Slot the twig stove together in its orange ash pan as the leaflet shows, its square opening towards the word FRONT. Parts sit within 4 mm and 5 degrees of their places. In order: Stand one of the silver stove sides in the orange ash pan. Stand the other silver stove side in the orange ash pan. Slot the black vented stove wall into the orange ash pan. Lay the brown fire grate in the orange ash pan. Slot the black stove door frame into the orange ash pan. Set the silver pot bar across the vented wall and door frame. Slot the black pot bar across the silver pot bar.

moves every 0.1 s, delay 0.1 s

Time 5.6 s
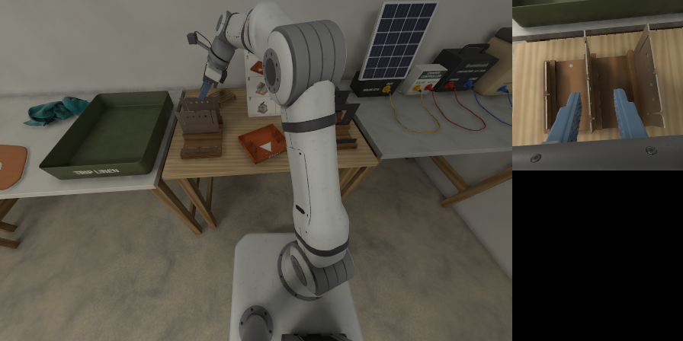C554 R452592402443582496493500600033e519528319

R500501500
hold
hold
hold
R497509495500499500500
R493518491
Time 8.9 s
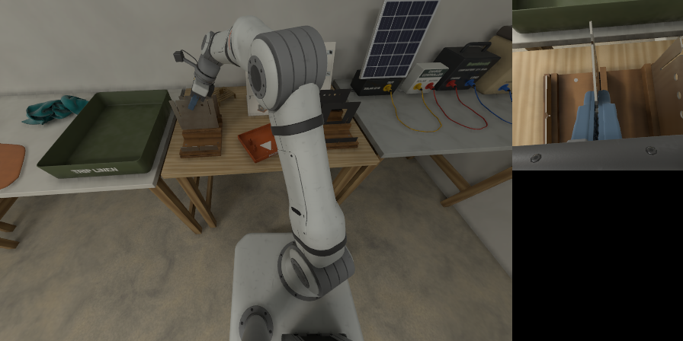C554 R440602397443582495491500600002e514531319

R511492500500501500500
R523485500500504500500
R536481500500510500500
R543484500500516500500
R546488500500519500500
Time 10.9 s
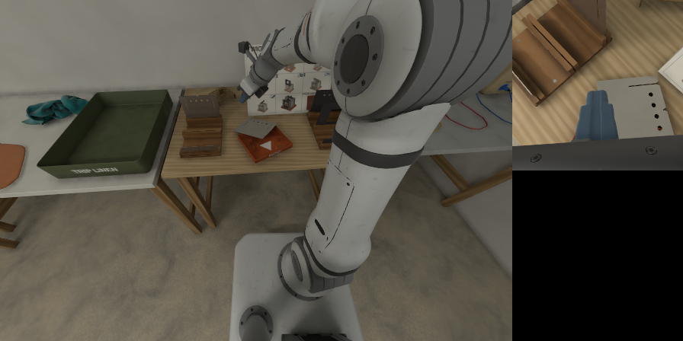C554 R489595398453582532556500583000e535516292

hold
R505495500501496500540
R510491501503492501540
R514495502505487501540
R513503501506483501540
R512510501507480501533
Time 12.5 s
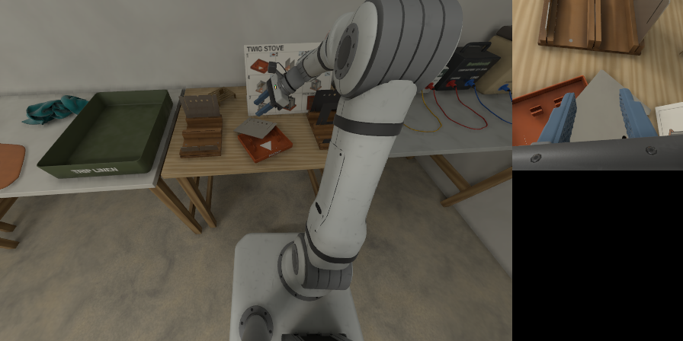C554 R503605398429570507484475595045e542523311

R510513498507481504500
R510514499506481505500
R510515500506481506500
R510515499506481506500
R510514498506481506500
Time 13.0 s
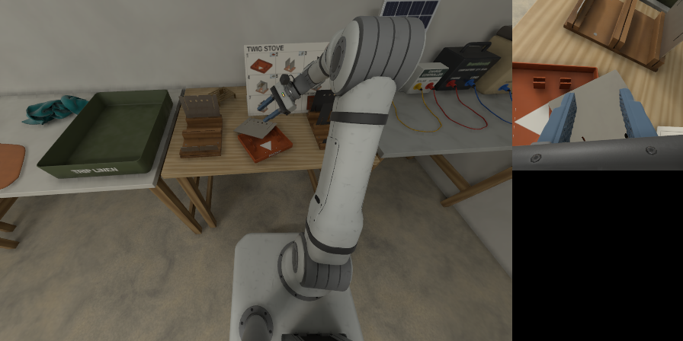C554 R509612398423563490457461582045e546530322

R511514499506481506500
R511515499506482506500
R510515499505482507500
R510516498505482507500
R511517499504485506500
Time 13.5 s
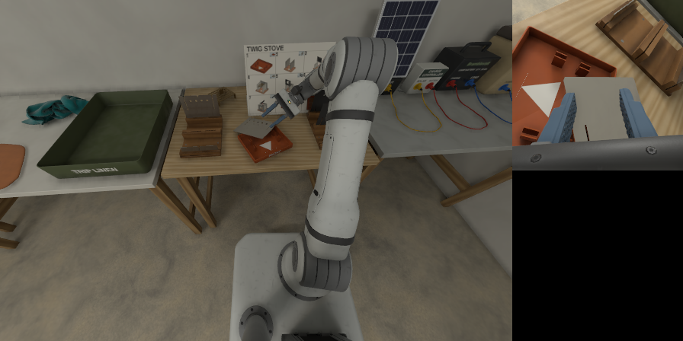C554 R514619397423557471439448560045e549539334

R510517499503490504500
R506511500501495502500
hold
hold
hold
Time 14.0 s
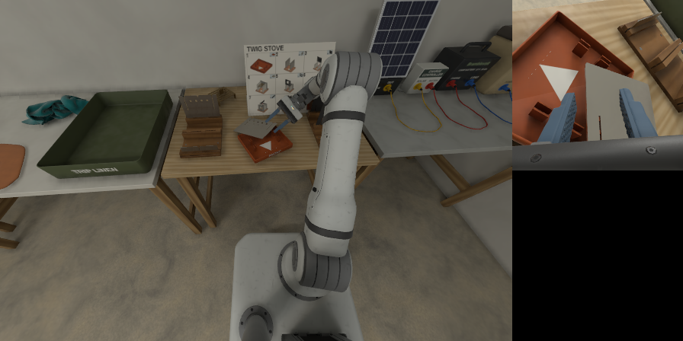C554 R518626397425553461434441548045e551546341

hold
R491504498
R483508496
R480510494
R483510493
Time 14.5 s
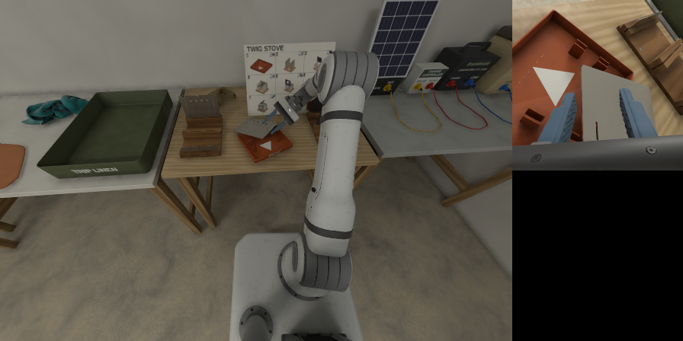C554 R513628396425553461434442548045e550546341

R487509493
R488508494
R491506495
R493504496501500501500
R496498498502501502500
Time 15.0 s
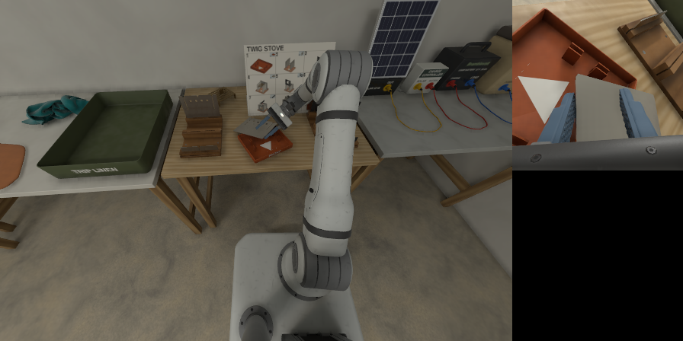C554 R507632393425553461434442548045e546545341

R498493500503501504500
R500489500504502506500
R500488500504502506500
R499488501504501506500
R498489501504501506500
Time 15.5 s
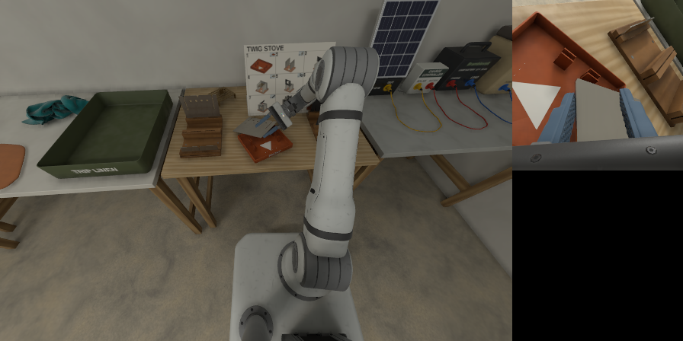C554 R506628393420549466441434546045e547543339

R497490502503501506500
R497489501504502506500
R497489502504502506500
R497490501504501506500
R497491502504501506500
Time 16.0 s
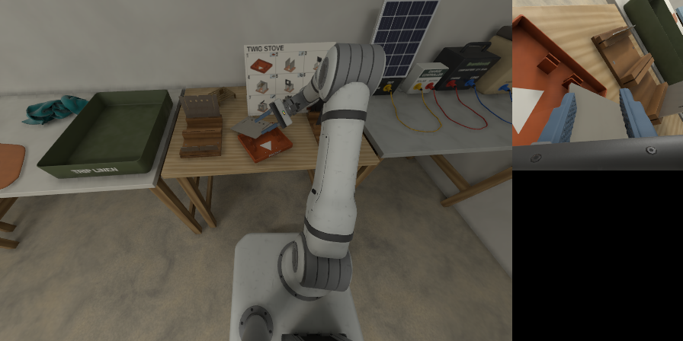C554 R505623394414542472449425542045e548541337

R496492502504501506500
R496492502504501505500
R496493502504501505500
R497495502
R499498501
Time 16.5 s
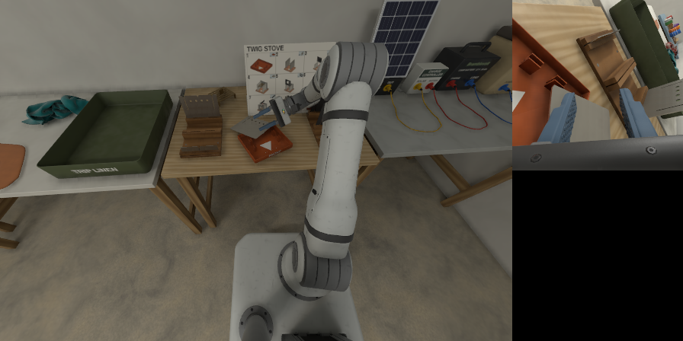C554 R503619395410536476457418537045e548540336

hold
R500500499500500500460
R500500499500500500460
R500500500500500500460
R500500500500500500460
hold
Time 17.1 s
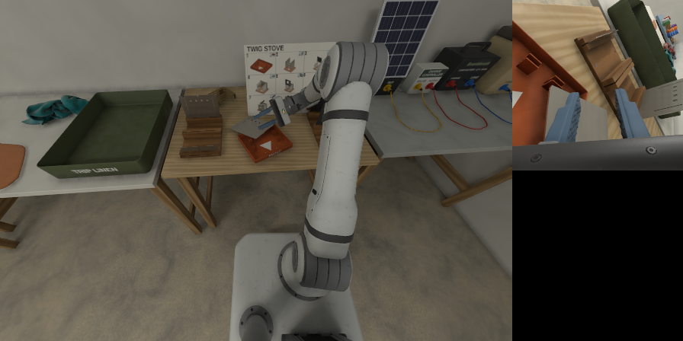C554 R503619395410536476457418537032e548540336

hold
hold
hold
hold
hold
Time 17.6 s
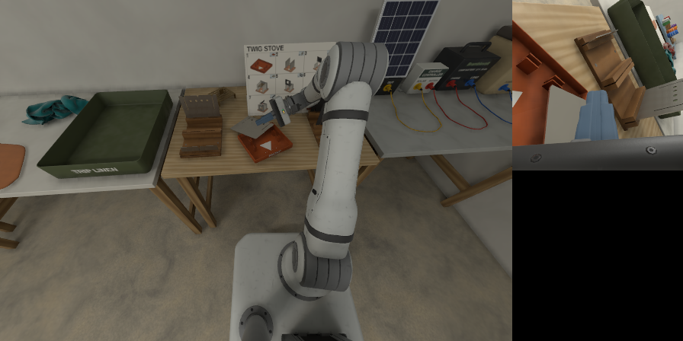C554 R503619395410536476457418537000e548540336

R500495500496503499540
R500491500492506498540
R500490501487509498540
R500492501485511498540
R500494501483512497540
R501493501483511497540
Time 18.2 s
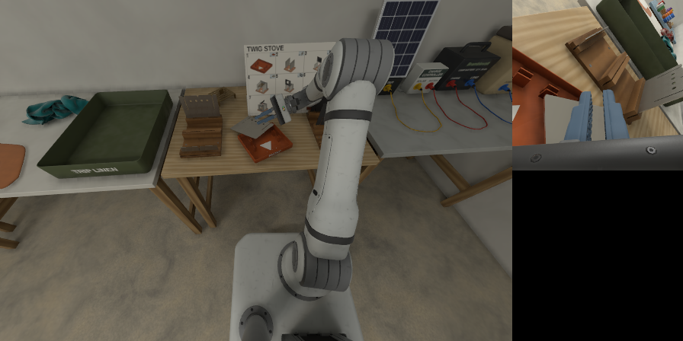C554 R503615395408535480460426554015e548538333

R500493501483511498500
R500494501483512498500
R500494501483512498500
R501493501483512499500
R501494501482511499500
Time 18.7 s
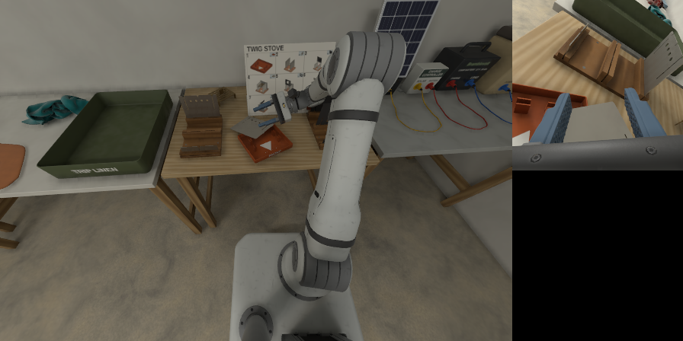C554 R503612396407534489471448580055e549535330

R501494501482511499500
R501494502483511500500
R502494501483512500500
R502494501483512500500
R503494501483511500500
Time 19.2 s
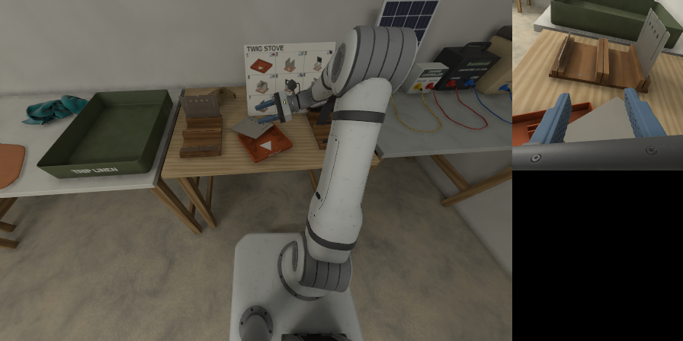C554 R504609397406533497488476596055e549532326

R503494502483511501500
R503495502482511501500
R504496502482511502500
R505497502483511502500
R505498502483511502500
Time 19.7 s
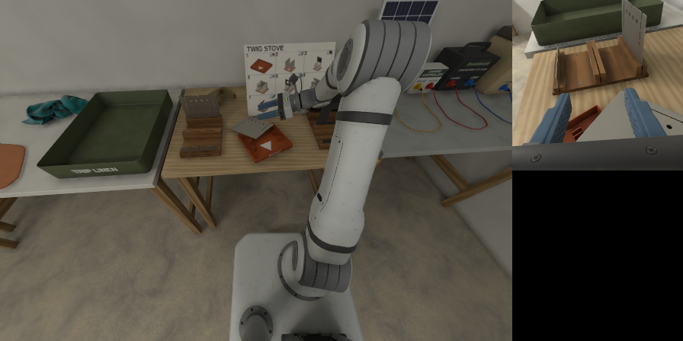C554 R505607398405532505508507599055e549530323

R505499502483511502500
R505501502483511503500
R506502502483511503500
R505503502482511503500
R505504502482511503500
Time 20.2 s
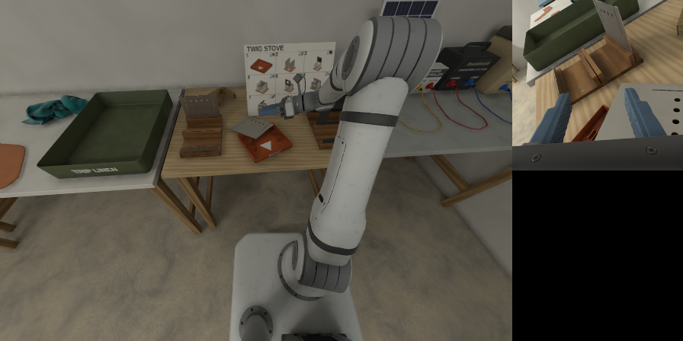C554 R508607399406531514525536590055e550529320

R504504502483511504500
R504504502483511504500
R504504502483511505500
R504505502483511505500
R503505502483511505500
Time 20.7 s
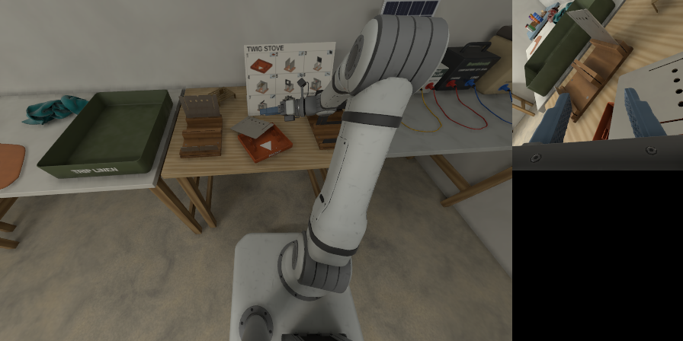C554 R510609400407530522537563568055e551528319

R503505501483511505500
R503505501484510506500
R503505501484510506500
R503505502483511506500
R503504502483511506500
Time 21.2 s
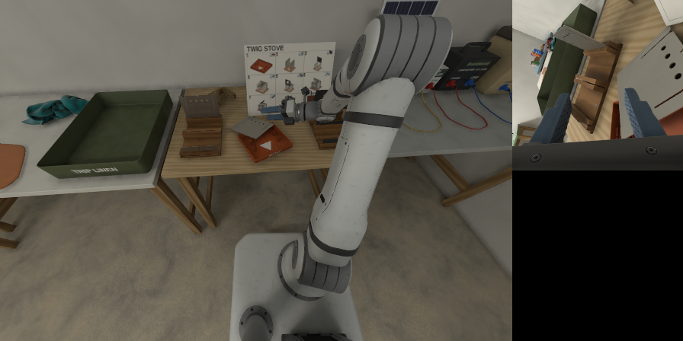C554 R512612401409529531539583539055e552528319

R503505501484510507500
R502506501484510508500
R502506502484511508500
R502505502484511508500
R502506501484510508500
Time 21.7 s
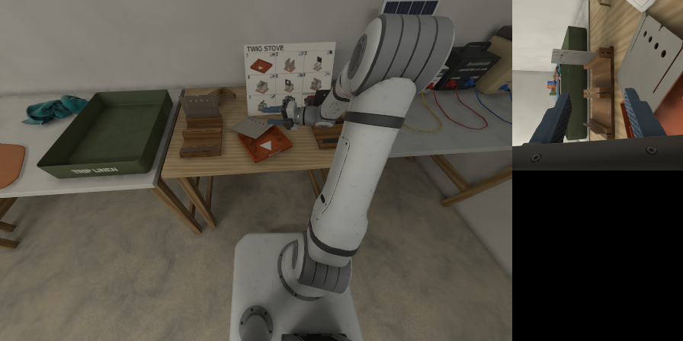C554 R513614401412528539532594506055e552528319

R502507501485510508500
R503508501487508507500
R502508501491506505500
R502506501495503503500
hold
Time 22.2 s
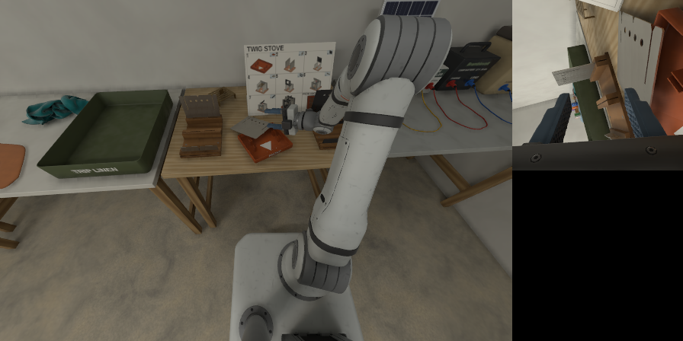C554 R514618402415527546519596479055e552528320

hold
hold
B499500500
B491500500
B479500500
B470500500
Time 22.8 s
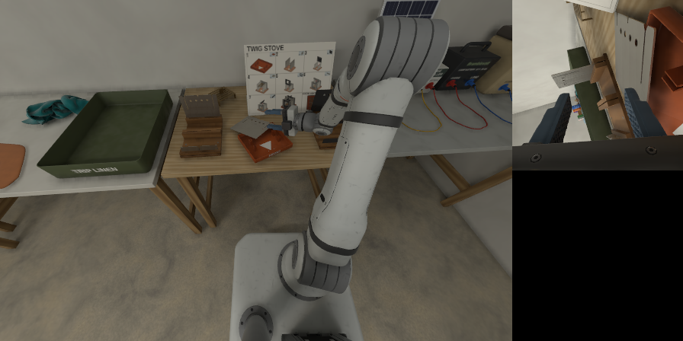C554 R514619402415527546518596477055e552529318

B470500500
B480500500
hold
hold
hold
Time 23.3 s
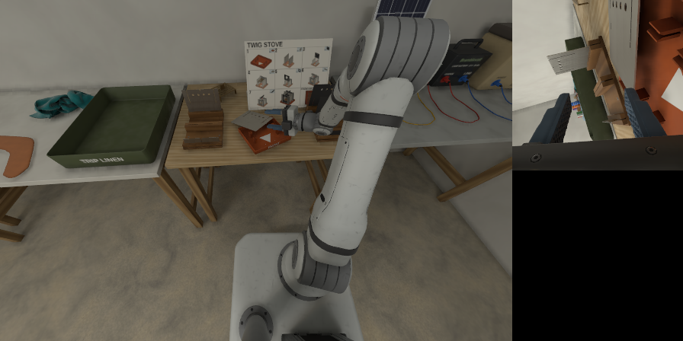C554 R514619402415527546518596477055e552529320

hold
hold
R500501500
R498507501
R496514502
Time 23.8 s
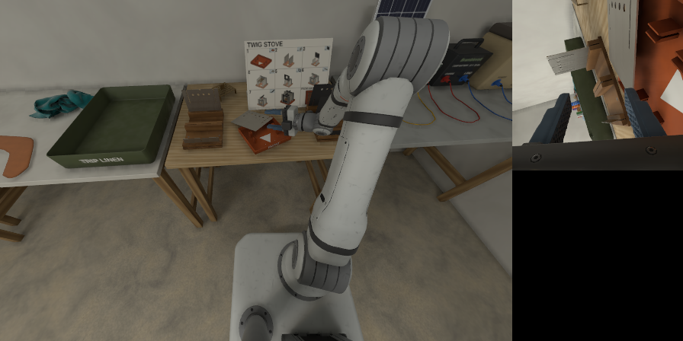C554 R514619402415527546518596478055e552529320

R494518504500499501500
R492516504
R489513506
R485508507499500500500
R484506508
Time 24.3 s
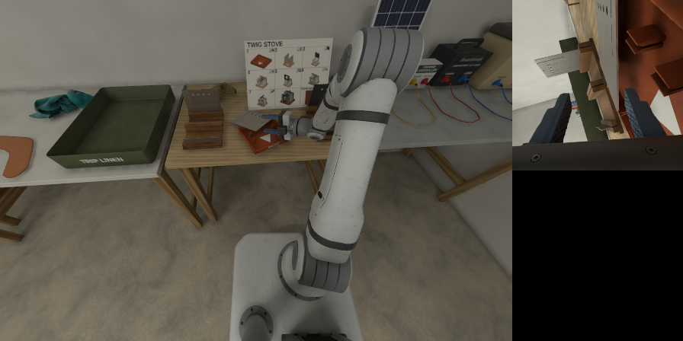C554 R510627405415526545517596478055e552533327

R485504508
R487504507
R488503506
R490503505
R492502504
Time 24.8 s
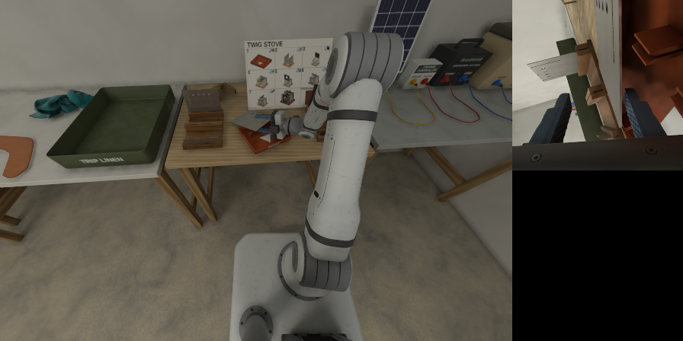C554 R503629408415526545517596477055e548535330

R496501502
hold
R500500500
R500500500500500500460
R500500500500500500460
R500500500500500500460
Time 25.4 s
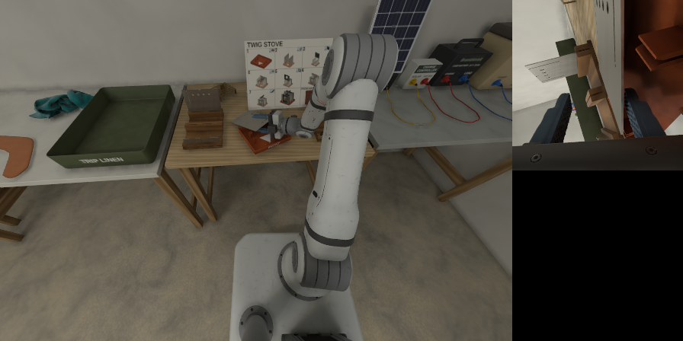C554 R502629409415526545517596477050e547536331

R500500500500500500460
R500499500500500500463
hold
hold
hold
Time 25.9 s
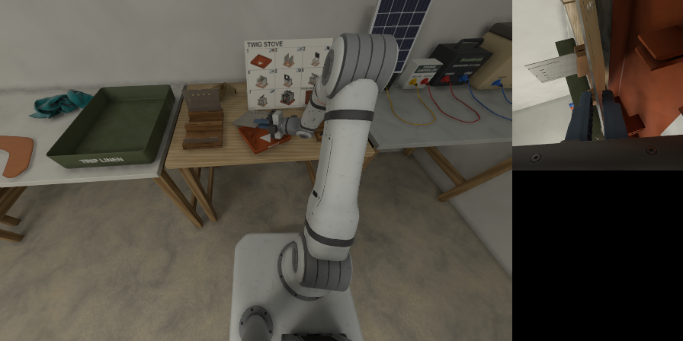C554 R502629409415527545517596477006e547536331

hold
hold
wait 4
R501498499
hold
hold
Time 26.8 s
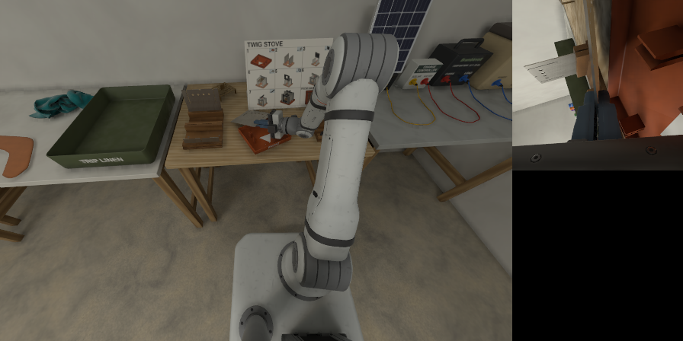C554 R502629409415527545518595476002e547536331

hold
R500487500
R500473500
R500457499503500500500
R501451498505500499500
R505459497510501497500
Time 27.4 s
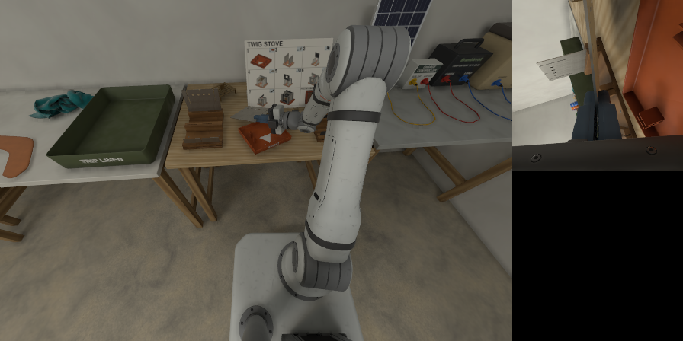C554 R502621409415527545518595476002e546531325

R509473496515501494500
R513487496518502492500
R514491495519502491500
R514495494519502491500
R514498494519501490500
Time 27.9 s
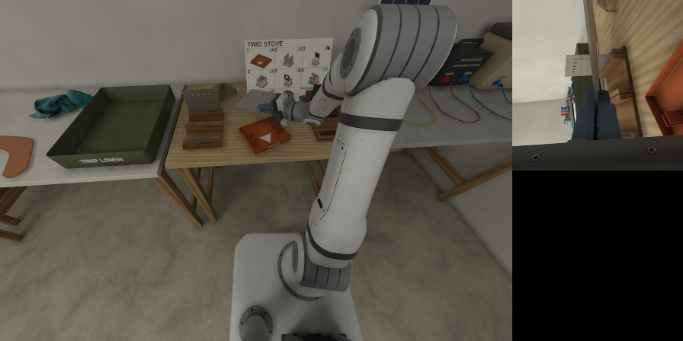C554 R506608407419525553529596499002e546524313

R514500494518502489500
R514501493517502489500
R514502494517502489500
R514503495517502488500
R514504494517503488500
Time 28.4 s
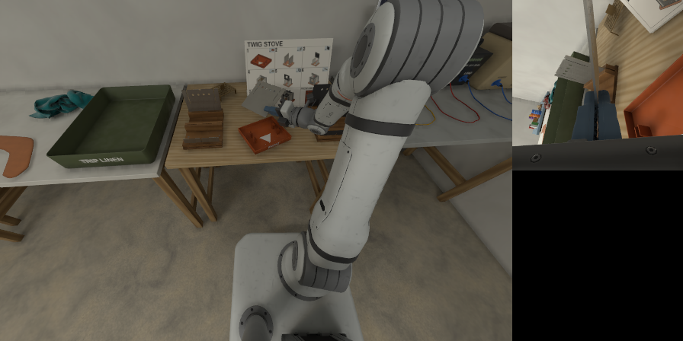C554 R513608404426522563547585525002e548522310

R513503493517503487500
R513505494516503487500
R513505495515502486500
R513506495515502486500
R513507495515503486500
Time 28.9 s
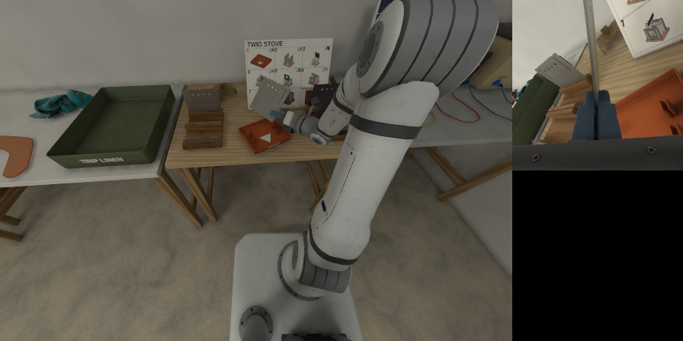C554 R520611401434520572566562543002e549522308

R512508495515503486500
R512508495515503485500
R512508495514503485500
R511508495513504485500
R510509495513504485500
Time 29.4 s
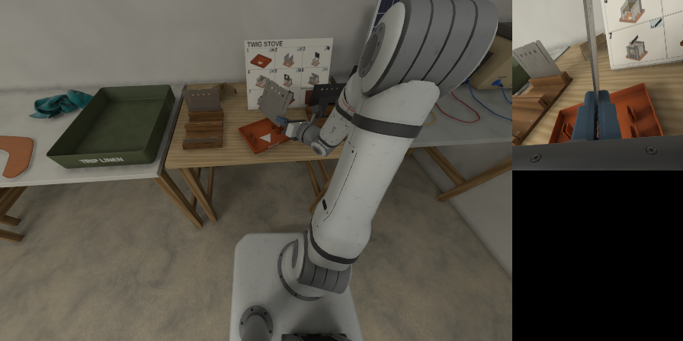C554 R527615399443517580580531550002e550522309

R510510496512503485500
R510512496510503487500
R510512496507502491500
R506509497504501495500
hold
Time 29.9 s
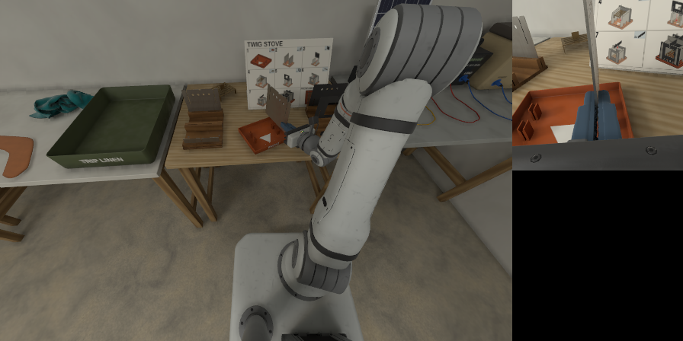C554 R532622396452516586587501549002e553525314

hold
hold
hold
R499503500
R499508500
R500512501500501501500
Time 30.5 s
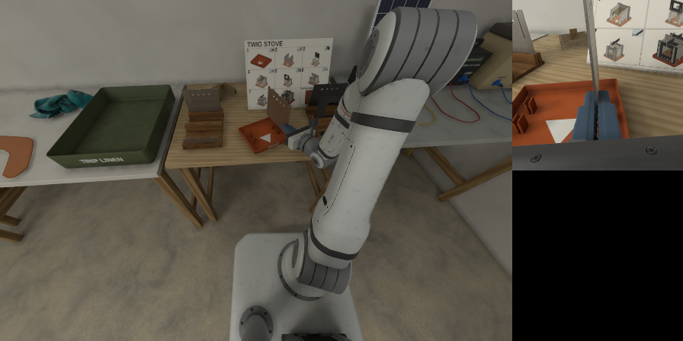C554 R532622396452516586587500549002e553526315

R500513500
R500515500
R500516500501500500500
R500514500
R500510499
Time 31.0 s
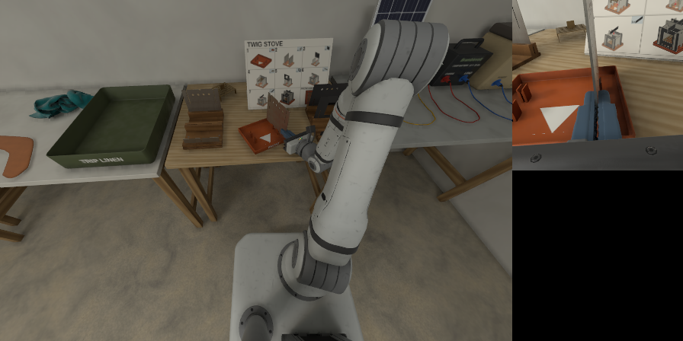C554 R532631397453516587588501548002e555531324

R500506499
hold
hold
R500501500499500500514
hold
